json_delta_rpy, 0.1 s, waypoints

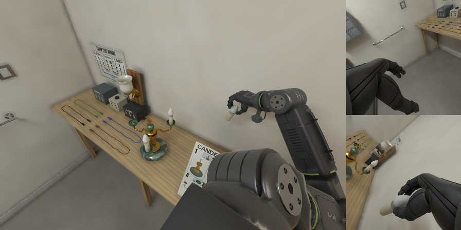R 181 -592 1216, 24 -27 -93, 90 -30 31, 24, tips 13 21 104, 20 56 105, 5 58 105, -8 36 47, -18 35 43. L 395 300 1101, 1 -27 -96, -100 -1 -1, 65, tips 13 -1 104, 20 -78 106, 5 -78 105, -8 -34 55, -18 -33 50. Base. Head -53 41. Camera 92 -68 1596, 46 -60 -66, -79 -61 0

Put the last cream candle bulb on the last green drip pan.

{"right": {"position": {"x": 7.1, "y": 0.2, "z": -1.3}, "rotation": {"roll": 0.0, "pitch": 0.4, "yaw": 0.0}, "grip": 0.11, "thumb": {"thumb_x": 1.0, "thumb_y": 14.0, "thumb_z": -4.0}, "index": {"index_x": -0.7, "index_y": -6.2, "index_z": -1.0}, "middle": {"middle_x": 0.6, "middle_y": -7.2, "middle_z": -2.1}, "ring": {"ring_x": -0.3, "ring_y": -0.2, "ring_z": -0.7}, "little": {"little_x": 0.3, "little_y": 0.0, "little_z": -0.1}}, "left": {"position": {"x": 5.6, "y": 0.4, "z": -2.4}, "rotation": {"roll": -0.6, "pitch": -0.1, "yaw": 0.4}, "thumb": {"thumb_x": 0.1, "thumb_y": -0.2, "thumb_z": 0.0}, "index": {"index_x": -0.1, "index_y": 0.6, "index_z": -0.1}, "middle": {"middle_x": 0.0, "middle_y": -0.2, "middle_z": 0.0}, "ring": {"ring_x": -0.1, "ring_y": -0.1, "ring_z": -0.4}, "little": {"little_x": 0.3, "little_y": 0.0, "little_z": 0.0}}, "base": {"forward": 56.4, "left": 1.9, "turn_left": 0.0}, "head": {"pan": 0.5, "tilt": 0.1}}
